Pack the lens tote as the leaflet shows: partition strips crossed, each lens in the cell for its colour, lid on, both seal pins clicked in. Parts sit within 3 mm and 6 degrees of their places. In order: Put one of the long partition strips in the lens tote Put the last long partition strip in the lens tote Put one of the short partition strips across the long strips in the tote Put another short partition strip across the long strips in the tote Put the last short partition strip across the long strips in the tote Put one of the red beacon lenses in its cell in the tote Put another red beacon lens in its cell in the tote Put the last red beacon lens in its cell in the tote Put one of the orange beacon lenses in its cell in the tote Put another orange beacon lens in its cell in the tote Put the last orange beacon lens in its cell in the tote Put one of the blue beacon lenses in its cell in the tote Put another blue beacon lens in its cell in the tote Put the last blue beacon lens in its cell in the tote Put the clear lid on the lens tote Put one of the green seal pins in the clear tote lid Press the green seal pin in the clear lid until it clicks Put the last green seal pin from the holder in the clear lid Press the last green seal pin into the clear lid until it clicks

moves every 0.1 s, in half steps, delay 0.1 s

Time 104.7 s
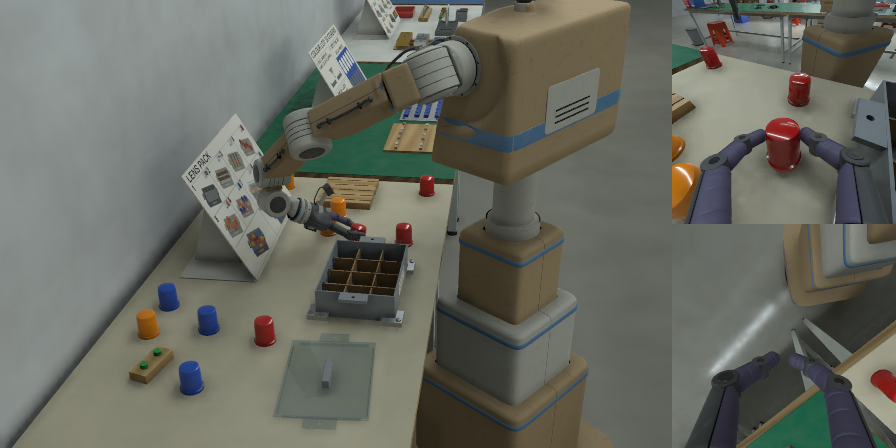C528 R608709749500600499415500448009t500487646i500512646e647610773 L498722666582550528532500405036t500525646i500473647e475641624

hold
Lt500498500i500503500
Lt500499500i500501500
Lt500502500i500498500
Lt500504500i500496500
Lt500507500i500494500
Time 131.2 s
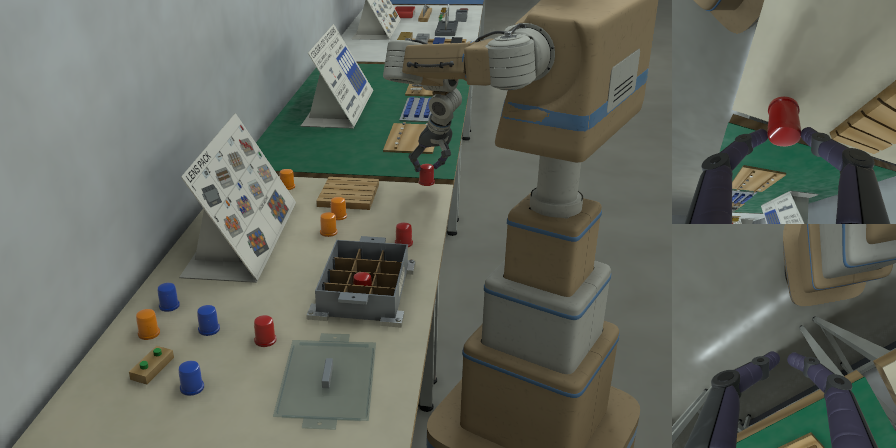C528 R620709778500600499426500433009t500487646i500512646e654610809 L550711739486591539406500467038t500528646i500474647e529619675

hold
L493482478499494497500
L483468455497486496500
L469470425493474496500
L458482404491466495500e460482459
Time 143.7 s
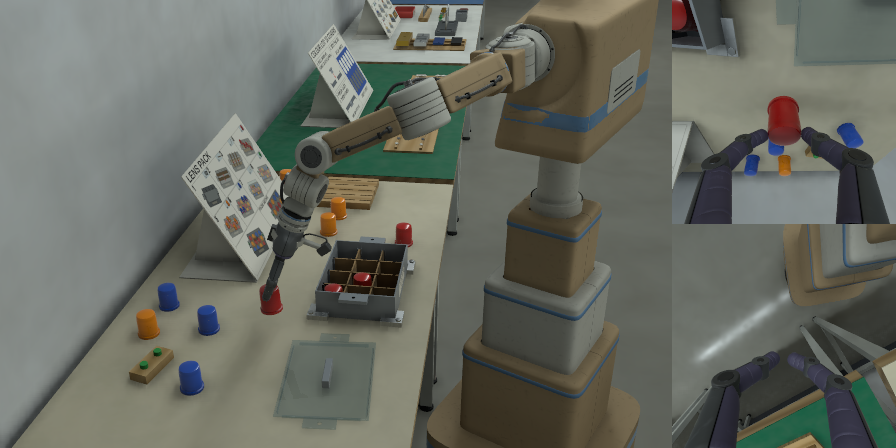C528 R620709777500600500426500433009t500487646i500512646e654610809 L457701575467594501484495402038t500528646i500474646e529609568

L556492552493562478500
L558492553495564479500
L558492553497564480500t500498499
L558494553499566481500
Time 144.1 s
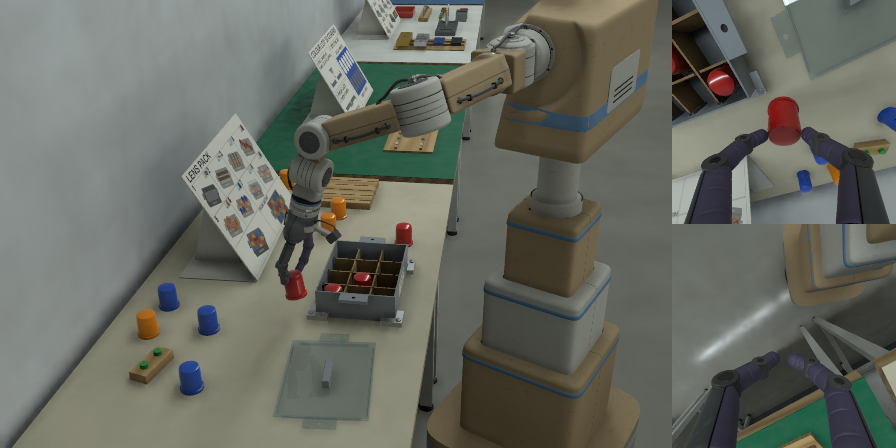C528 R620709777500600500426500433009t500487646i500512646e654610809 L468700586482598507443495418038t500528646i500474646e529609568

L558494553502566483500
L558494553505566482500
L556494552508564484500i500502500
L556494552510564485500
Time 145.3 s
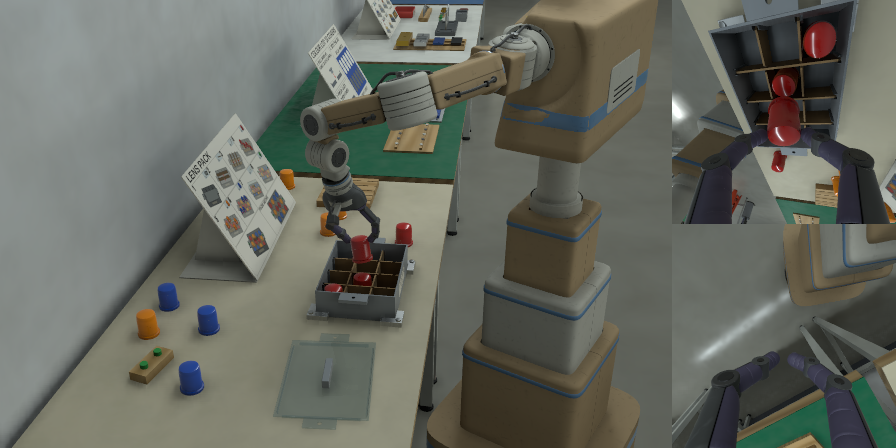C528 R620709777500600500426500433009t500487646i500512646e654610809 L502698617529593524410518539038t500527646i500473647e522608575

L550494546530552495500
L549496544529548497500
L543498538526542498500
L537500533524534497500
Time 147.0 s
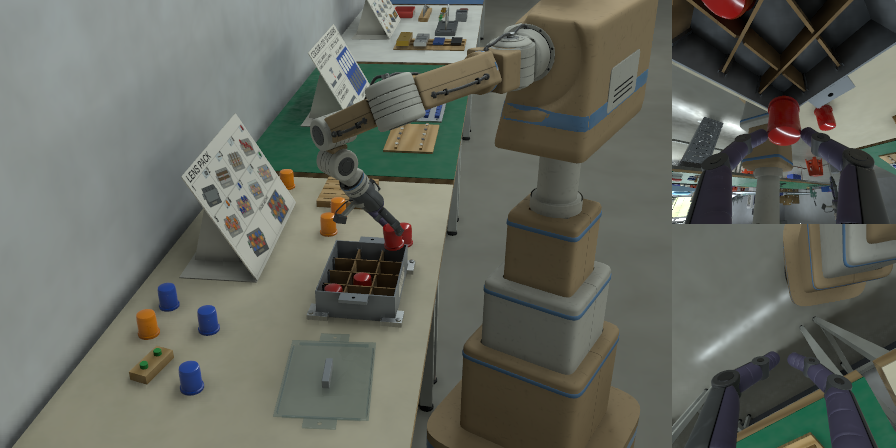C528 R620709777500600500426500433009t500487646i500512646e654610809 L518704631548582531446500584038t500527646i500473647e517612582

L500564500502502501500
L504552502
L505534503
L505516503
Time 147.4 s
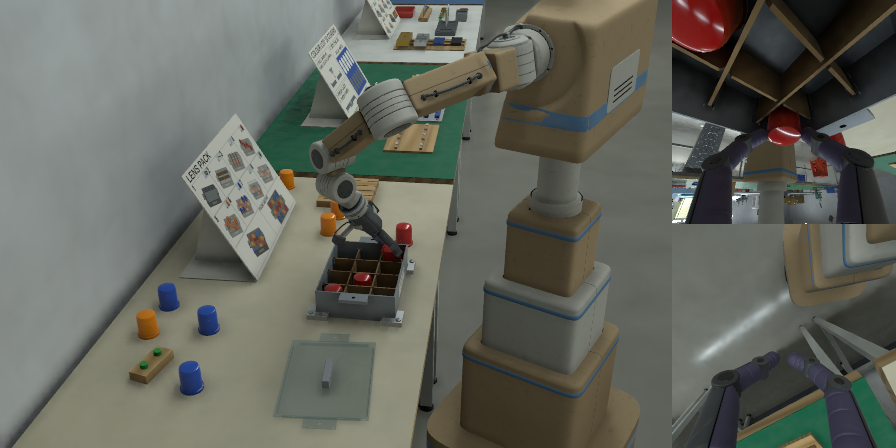C528 R620709778500600500426500433009t500487646i500512646e654610809 L517716631549582530448499585038t500527646i500473647e515617587

L504506502
hold
hold
hold
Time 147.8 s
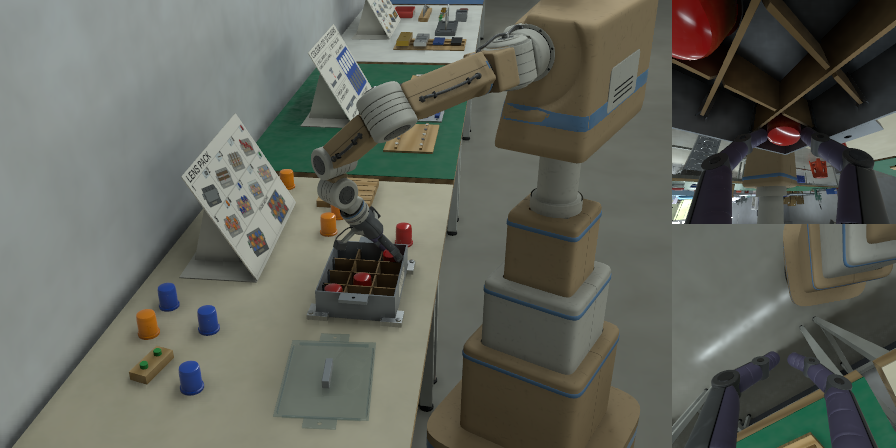C528 R620709777500600500426500433009t500487646i500512646e654610809 L518718631548582531447499585037t500527645i500473647e515618587

Lt500500501i500501500
Lt500501500i500499500
Lt500503500i500497500
hold
hold
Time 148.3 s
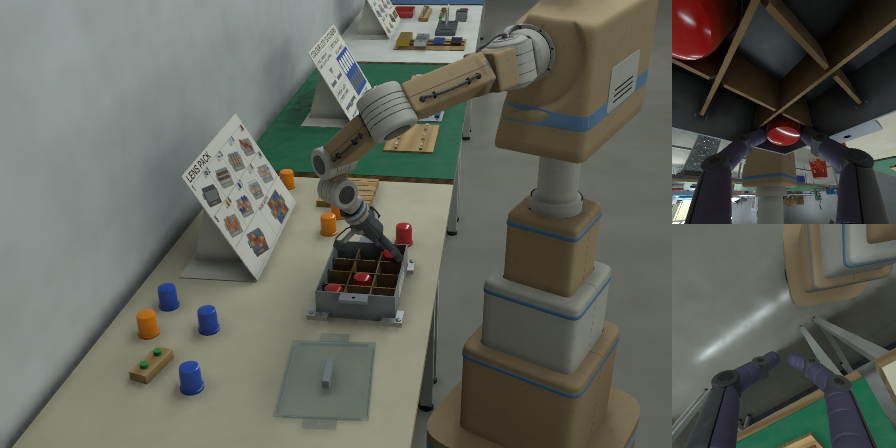C528 R620709777500600500426500433009t500487646i500512646e654610809 L518718631548582531447499585038t500527645i500472647e515618587

hold
Lt500504500
Li500497500
Lt500505501
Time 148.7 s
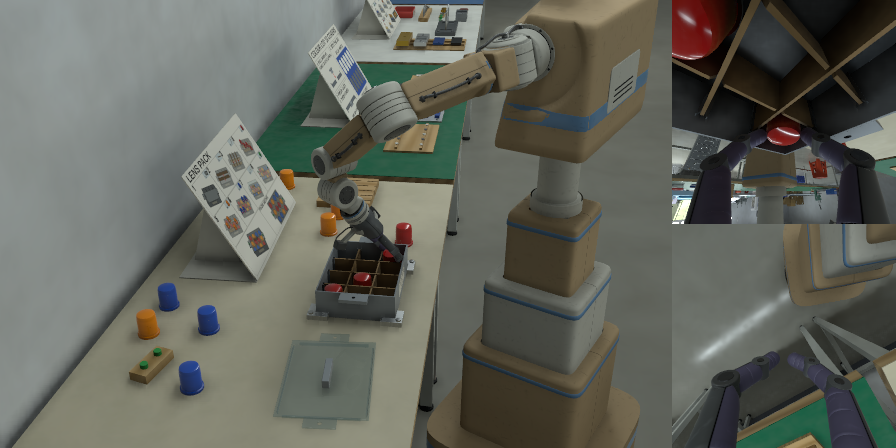C528 R620709777500600500426500433009t500487646i500512646e654610809 L518718631548582531447499585039t500527644i500472646e515618587

L502494501
L504470505499500502500t500505502i500496501
L507446513495500504500t500505501
L516442542490500515500i500499500e501464489
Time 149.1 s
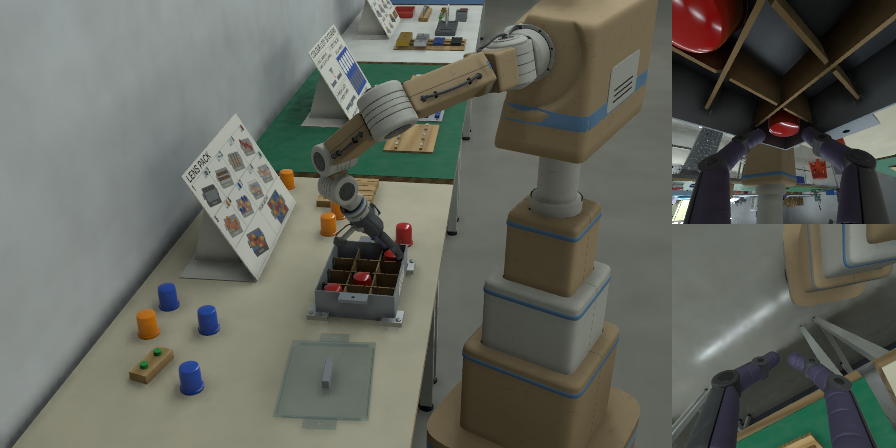C528 R620709777500600500426500433009t500487646i500512646e654610809 L518713632547583530447499585046t500531646i500469647e516615585

L525456569482500527500t500501500e490472511
L529478587478498534500t500498500
L529502587478496534500i500501500
L529514587478496534500
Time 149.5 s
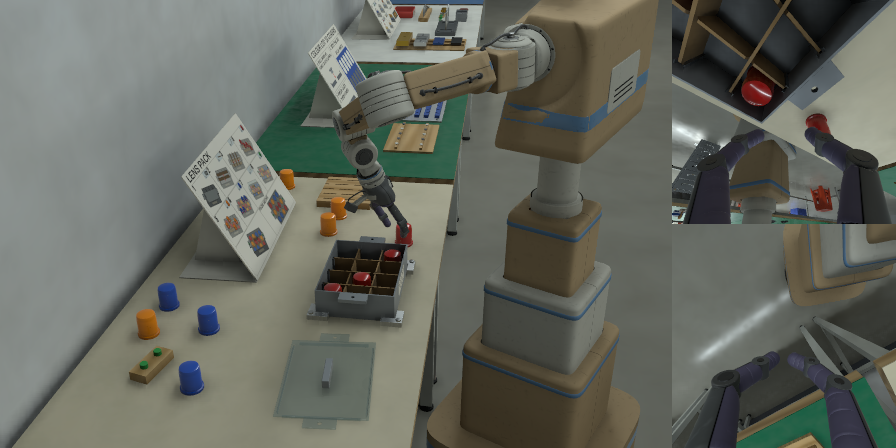C528 R620709778500600500426500433009t500487646i500512646e654610809 L522709648528594517446500584046t500531646i500469647e512612591

L530516585478498534500
L527514577482498531500
L523510564486498527500
L518508548490498520500
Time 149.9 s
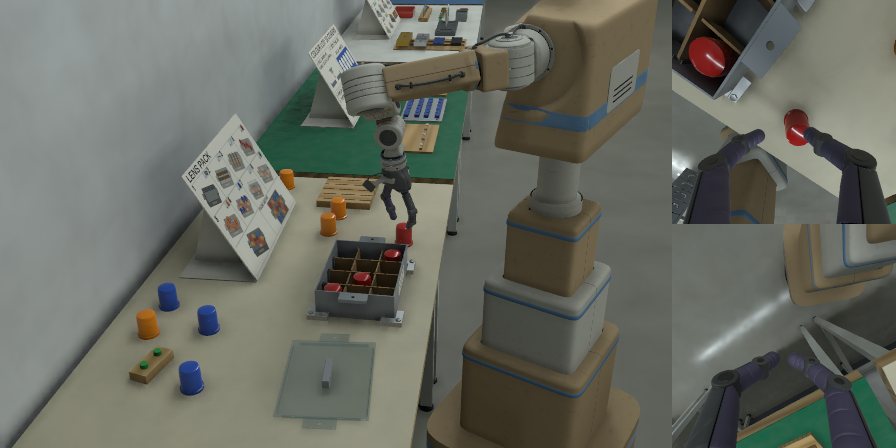C528 R620709778500600499426500433009t500487646i500512646e654610809 L527712663507600504445500583044t500531646i500470647e506615617

L512506533493498514500
L507502517495498509500
L503500506497500505500
hold
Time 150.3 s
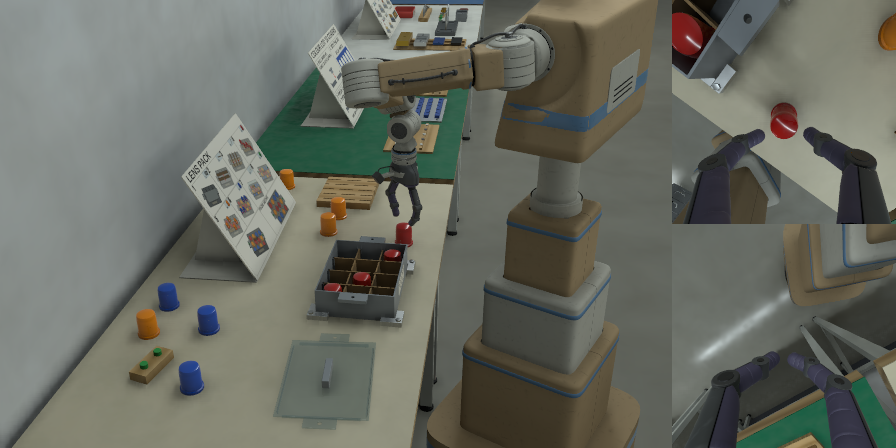C528 R620709778500600499426500433009t500487646i500512646e654610809 L528713668500600500444499583044t500531646i500470647e506616628

hold
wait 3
L502500496
hold
hold
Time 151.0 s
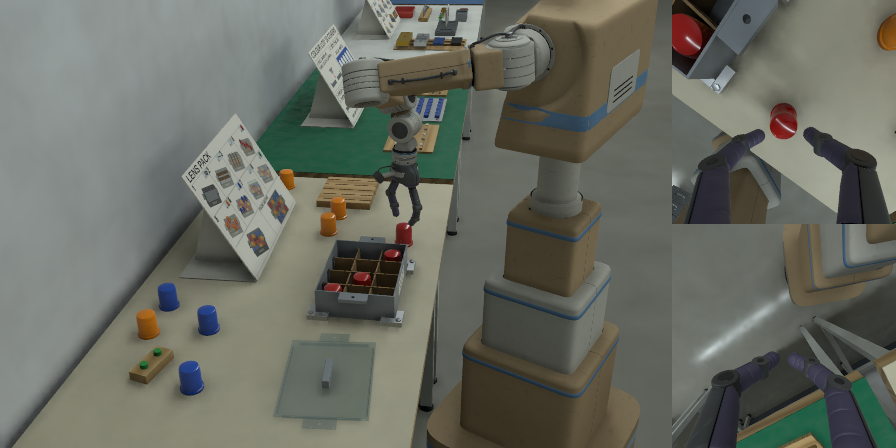C528 R620709778500600499426500433009t500487646i500512646e654610809 L528714668500600500444500583044t500531646i500470647e506616628

hold
L501516498t500502500i500498500
L501530498498500499500
L501530498
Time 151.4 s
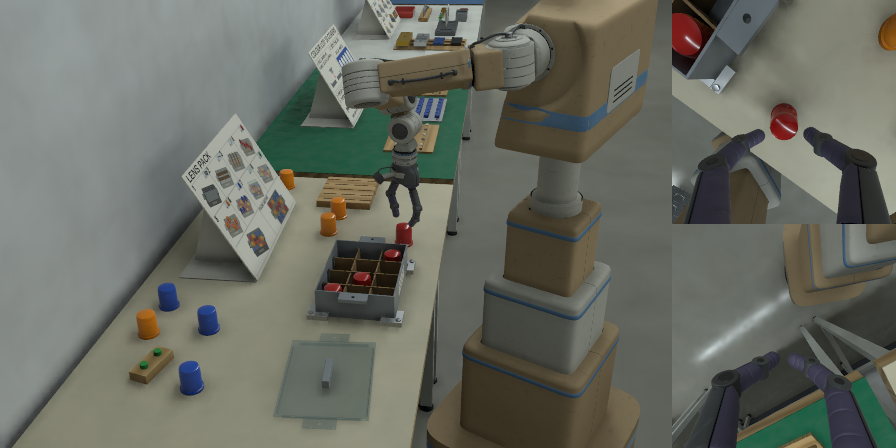C528 R620709778500600499426500433009t500487646i500512646e654610809 L528716668500600500444500583046t500532646i500469647e506619629

L501516498
L503508499
hold
hold
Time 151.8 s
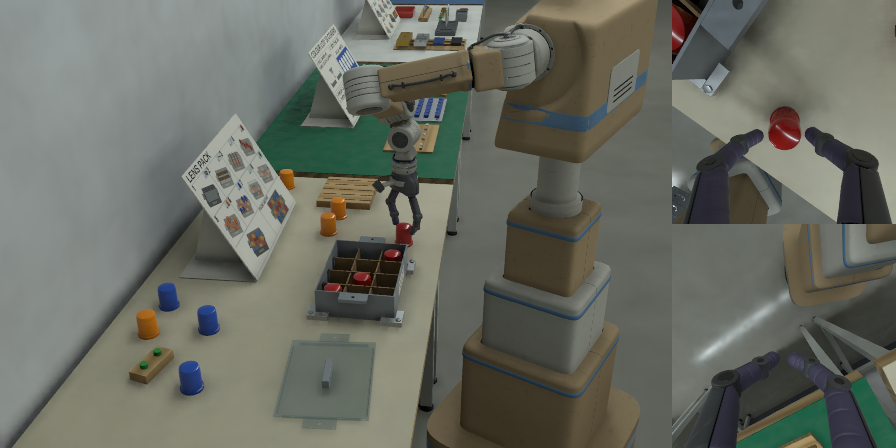C528 R620709778500600499426500433009t500487646i500512646e654610809 L528720668500600499444501583048t500533646i500468647e507620629

L501496498
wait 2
Lt500495500i500505500
hold
Lt500495500i500505500
Lt500495500i500505500
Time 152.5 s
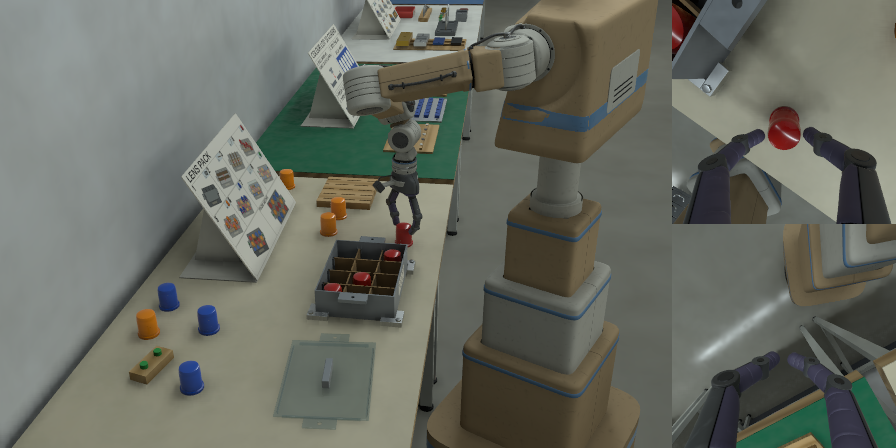C528 R620709778500600499426500433009t500487646i500512646e654610809 L528719668500600499444501583040t500529646i500472647e507620629

Lt500495500i500505500
Lt500499500i500502500
Li500503499
hold
Lt500499499
Lt500498499i500502499
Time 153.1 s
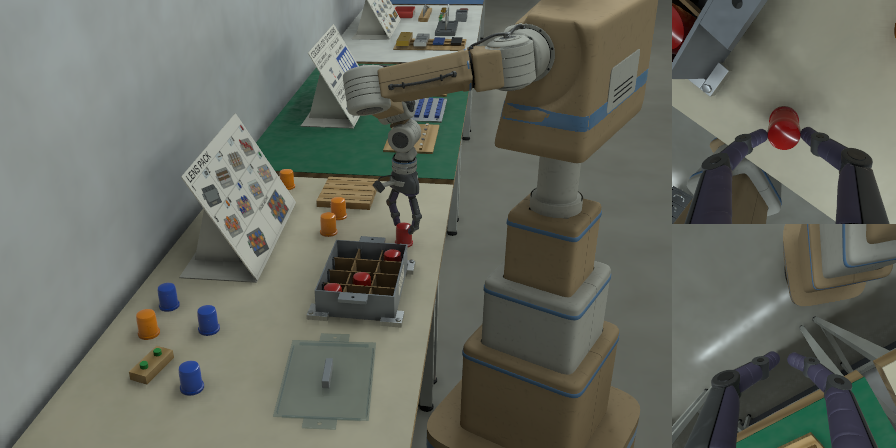C528 R620709778500600499426500433009t500487646i500512646e654610809 L528719668500600499444501583038t500528646i500474647e507620629

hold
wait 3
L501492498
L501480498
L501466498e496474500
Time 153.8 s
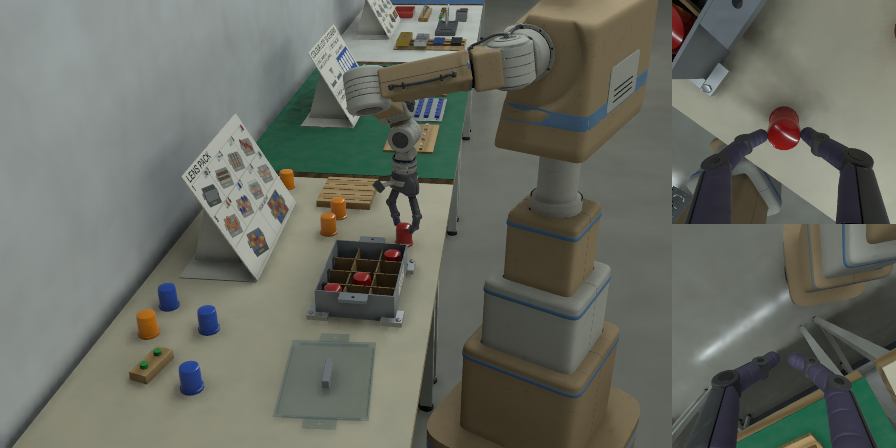C528 R620709778500600499426500433009t500487646i500512646e654610809 L528719668500600499444501583038t500527646i500473646e506619629

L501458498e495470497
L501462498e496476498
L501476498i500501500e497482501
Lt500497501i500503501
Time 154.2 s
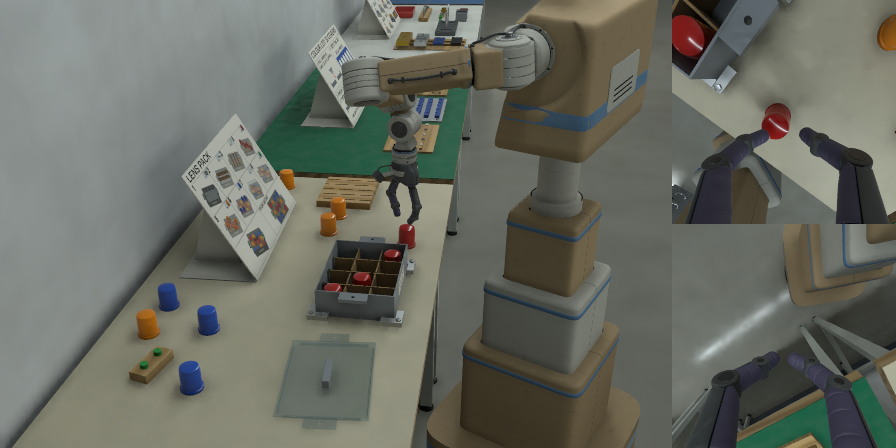C528 R620709778500600499426500433009t500487646i500512646e654610809 L528712668500600500444500583034t500526645i500475646e506614629

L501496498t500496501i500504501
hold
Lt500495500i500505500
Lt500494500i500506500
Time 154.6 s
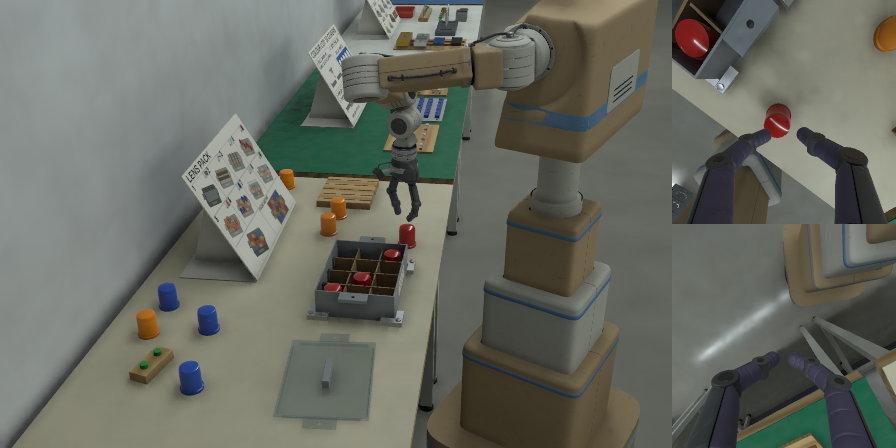C528 R620709778500600499426500433009t500487646i500512646e654610809 L528711668500600499444500583027t500522646i500479647e506614629

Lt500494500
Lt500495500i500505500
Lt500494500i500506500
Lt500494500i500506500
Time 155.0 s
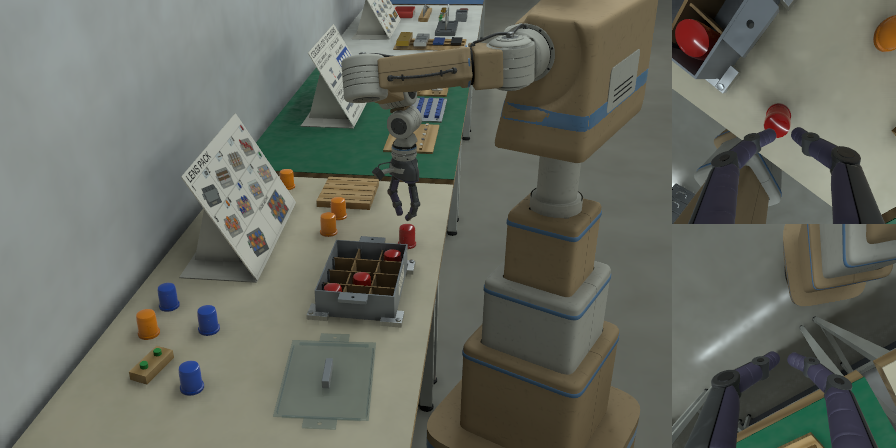C528 R620709778500600499426500433009t500487646i500512646e654610809 L528711668500600499444501583015t500515646i500484647e506614629

Lt500494500i500506500
Lt500509500i500492500
Lt500522500i500479500
hold
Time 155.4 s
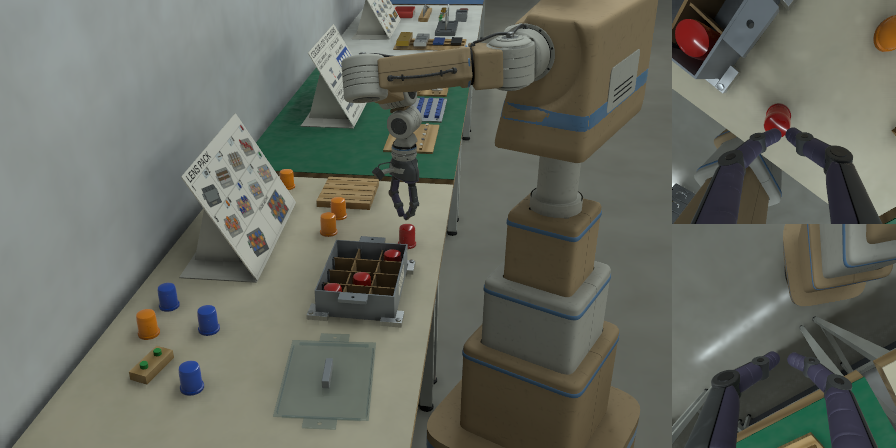C528 R620709778500600499426500433009t500487646i500512646e654610809 L528711668500600499444501583012t500515647i500486647e506614629

hold
hold
hold
hold
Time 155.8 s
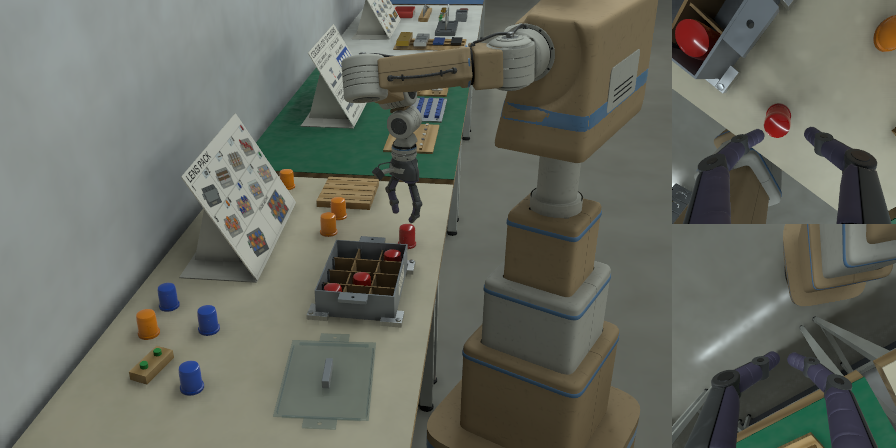C528 R620709778500600499426500433009t500487646i500512646e654610809 L528711668500600499444501583048t500532646i500468647e506614629

hold
L511506492
L515514488
L514512489
hold
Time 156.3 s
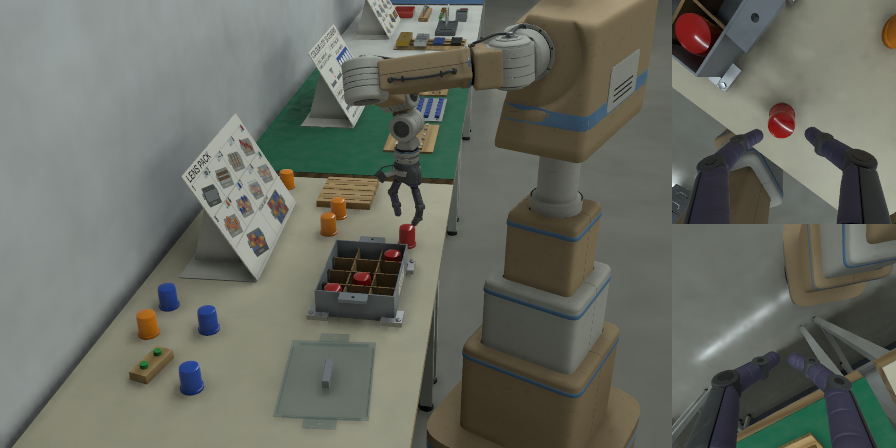C528 R620709778500600499426500433009t500487646i500512646e654610809 L530713667500600499444501583048t500532646i500468647e506616629

L504500497
hold
hold
hold
L502514496503500499500
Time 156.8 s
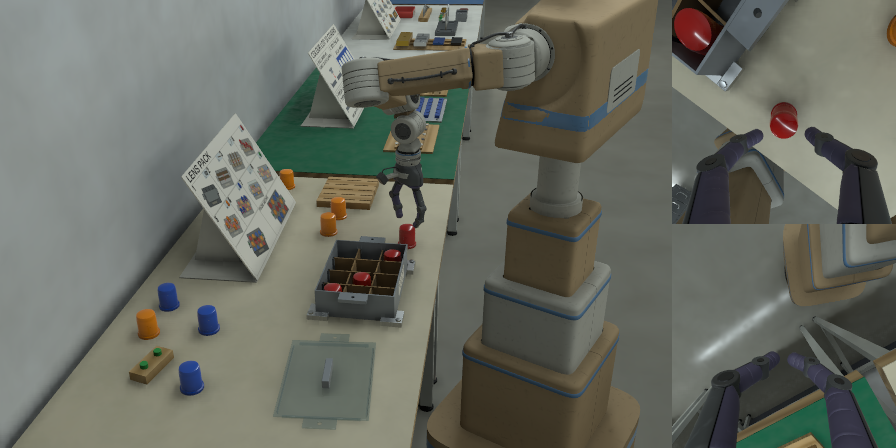C528 R620709778500600499426500433009t500487646i500512646e654610809 L530714667500600499444501583048t500532646i500468647e506616629

L502530496
L502532496
L501518498
L501508498
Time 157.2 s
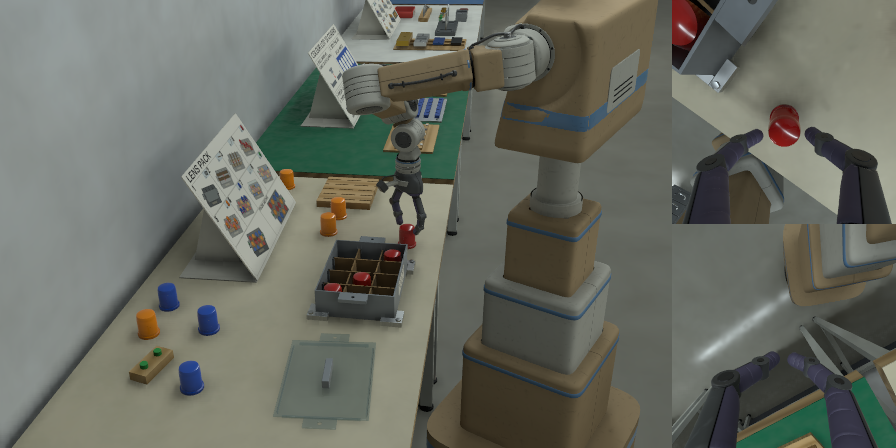C528 R620709778500600499426500433009t500487646i500512646e654610809 L531719666501600500444500583048t500532646i500468647e507620628

hold
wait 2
Lt500494500i500506500
hold
hold
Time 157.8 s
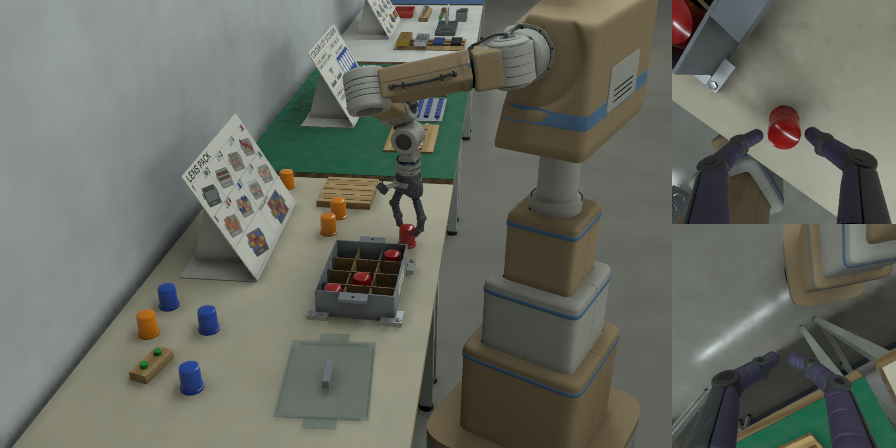C528 R620709778500600499426500433009t500487646i500512646e654610809 L531720666500600500444500583044t500530646i500470647e507620628

Lt500494500i500506500
Lt500498499i500503499
Lt500498499i500503499
hold
hold
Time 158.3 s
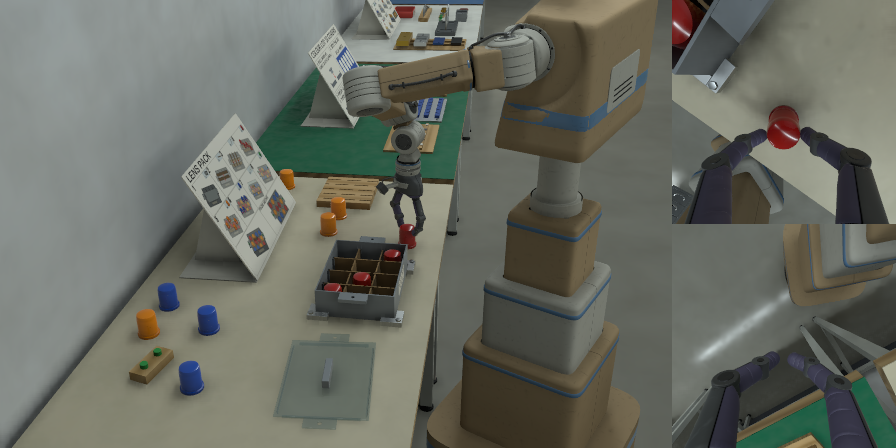C528 R620709778500600499426500433009t500487646i500512646e654610809 L531720667500600500444500583038t500527646i500473647e507620628

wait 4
L501490498
L501480498
L501468498
L501460498
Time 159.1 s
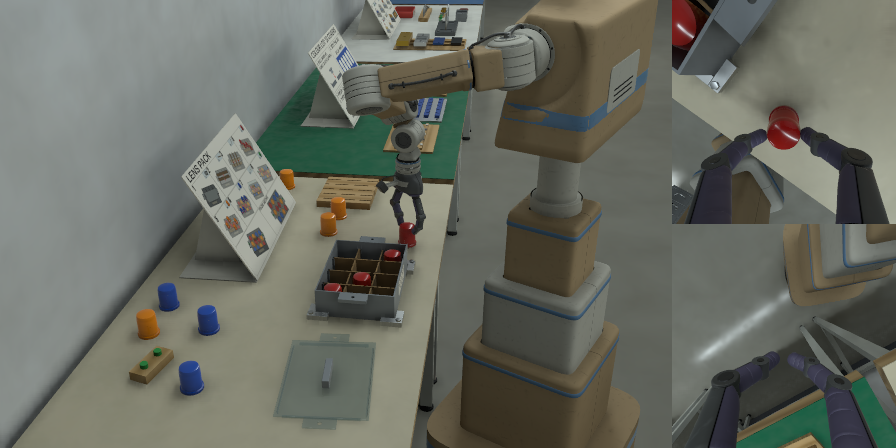C528 R620709778500600499426500433009t500487646i500512646e654610809 L530717667500600501444500583038t500527646i500473647e506618627

L501462498
L503474499
L501488498
hold
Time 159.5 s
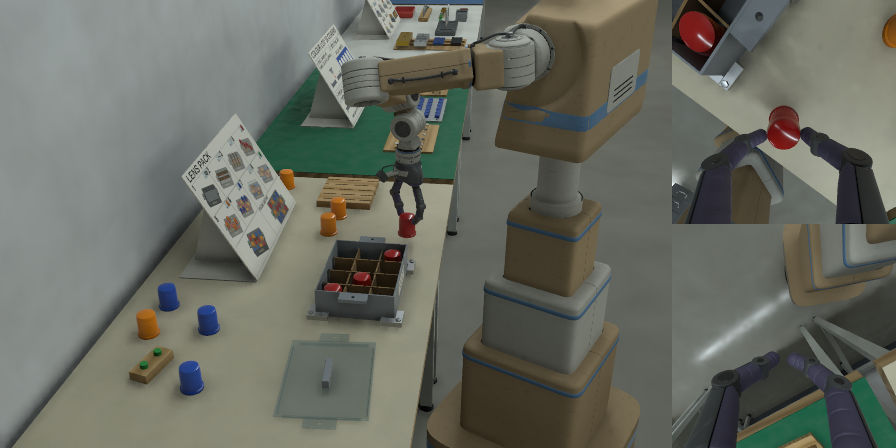C528 R620709778500600499426500433009t500487646i500512646e654610809 L531711667500600501444500583038t500527646i500473647e506615627

hold
hold
L499468493
L495442484
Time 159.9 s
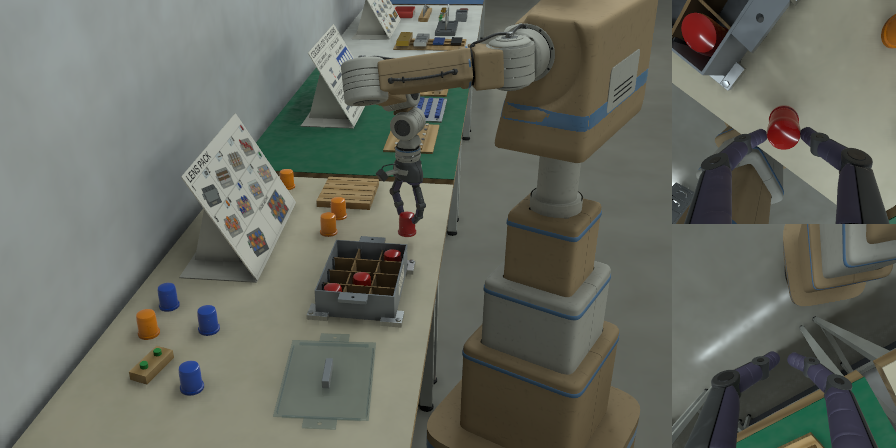C528 R620709778500600499426500433009t500487646i500512646e654610809 L530709666501600500444500583038t500527646i500473647e505614626

L476436458
L460450430
L447472407
L442494400e523488381
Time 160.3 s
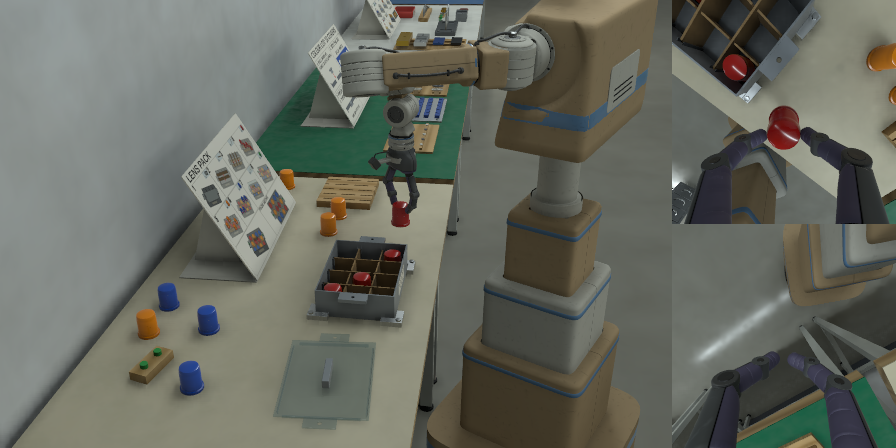C528 R620709778500600499426499433009t500487646i500512646e654610809 L523699654500600501444499583038t500527646i500473647e506606609

L439504396
L442504400
L447504407
L453504417
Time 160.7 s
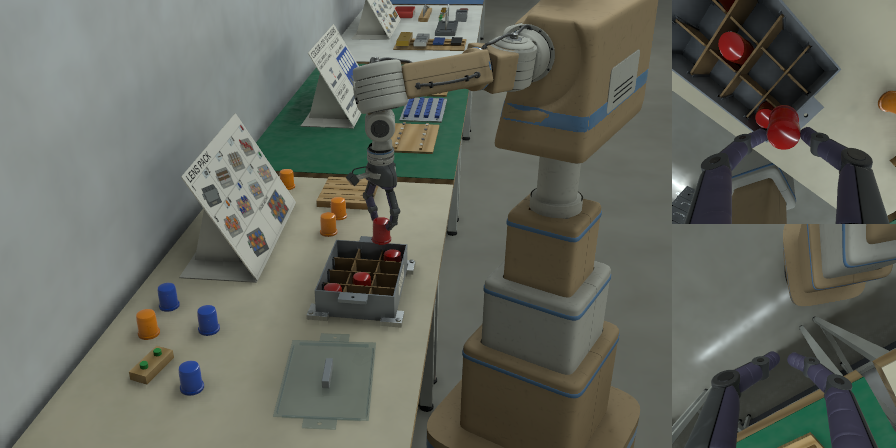C528 R620709777500600499426500433009t500487646i500512646e654610809 L511701634501600501444500583038t500527646i500473647e515607586

L460504430
L470502446
L482500466
L490498481
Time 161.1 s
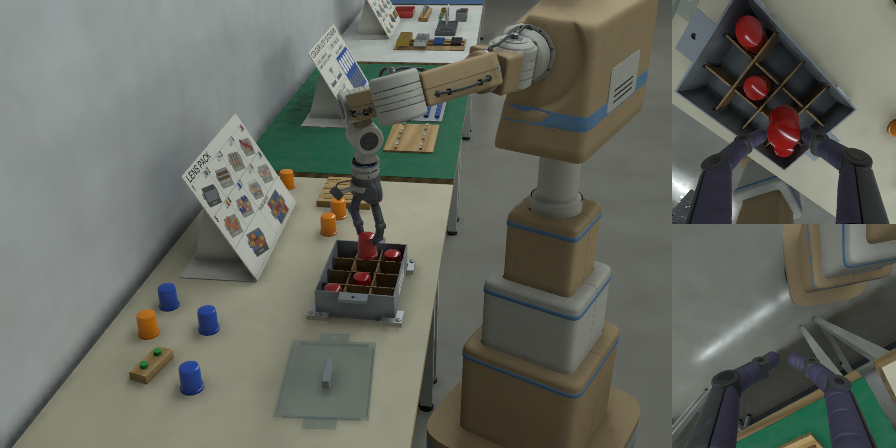C528 R620709777500600499426500433009t500487646i500512646e654610809 L504702622501600501444500583038t500527646i500473647e520607577

hold
hold
L503496499
hold
L503502499
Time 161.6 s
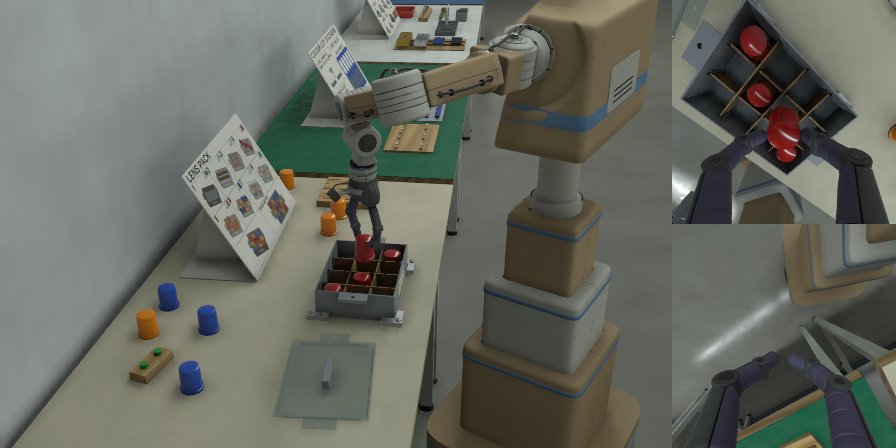C528 R620709778500600500426500433009t500487646i500512646e654610809 L503702621500600501444500583038t500527646i500473647e521608577

L504524502
L504548502498498499500
L504562502
L502562501
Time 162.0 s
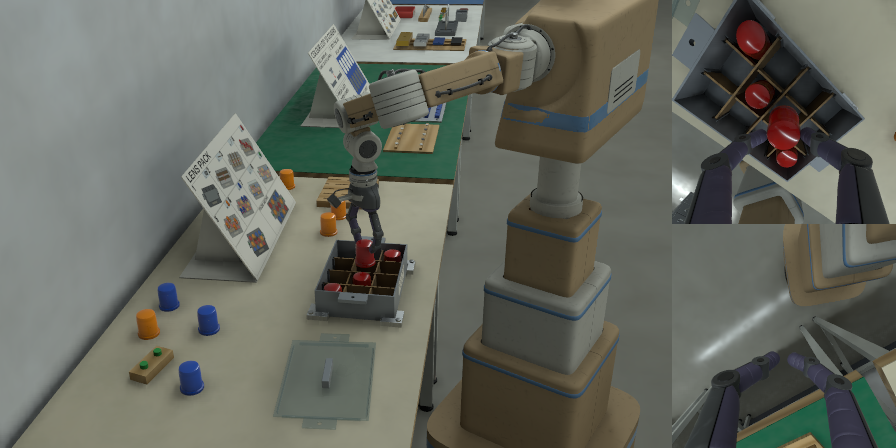C528 R620709777500600500426500433009t500487646i500512646e654610809 L503708621501600500444501583038t500527646i500473647e518610580

L503548499e488512519
L504530497e491504513
L503512499e496504507
L503504499e499504502
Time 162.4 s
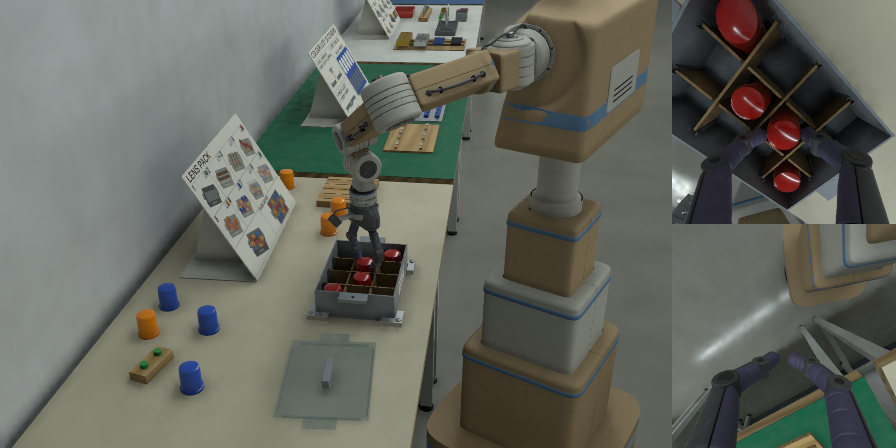C528 R620709777500600500426500433009t500487646i500512646e654610809 L503718621501600500443501582037t500527646i500473647e517612583

hold
hold
hold
Lt500498500
Lt500499500i500501500
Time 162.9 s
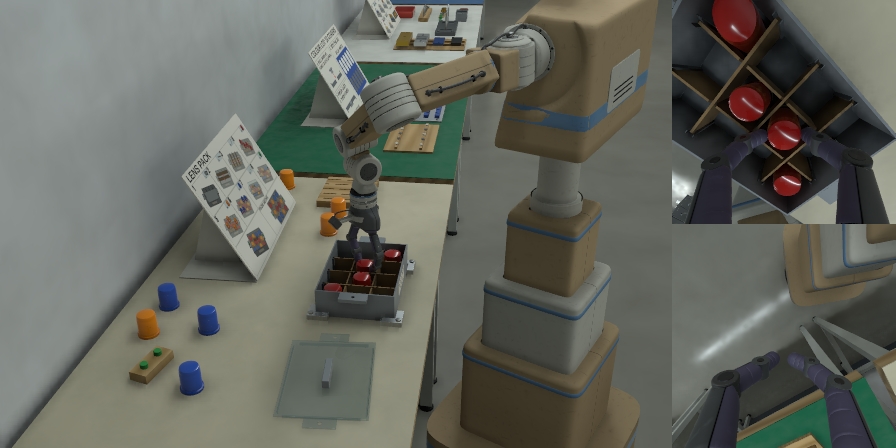C528 R620709778500600499426500433009t500487646i500512646e654610809 L503718621501600500443501582037t500527646i500474646e517612583

Lt500501500i500499500
Lt500503500i500497500
hold
hold
hold
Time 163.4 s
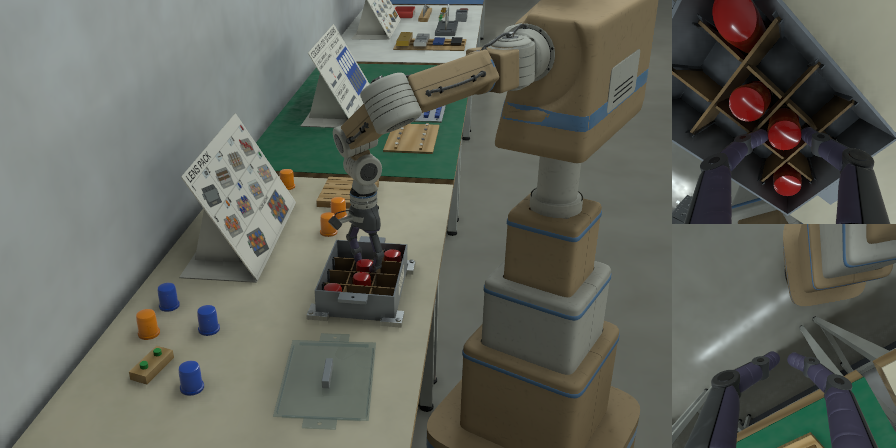C528 R620709778500600500426500433009t500487646i500512646e654610809 L503718621501600500443501583038t500528646i500474646e517612583

Lt500503500i500496501
Li500495501
Lt500504500
L502494501i500494501
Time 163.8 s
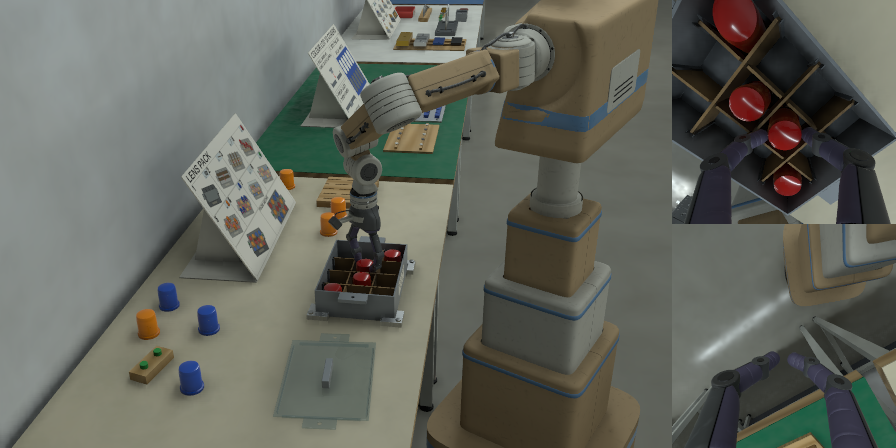C528 R620709778500600500426500433009t500487646i500512646e654610809 L503718621501600500444501583038t500529645i500474646e517612583

L501470503t500504501
L499446515502496501500i500494501
L495452549504482500500t500500501i500499500
L486472587507470499500t500498500i500501500
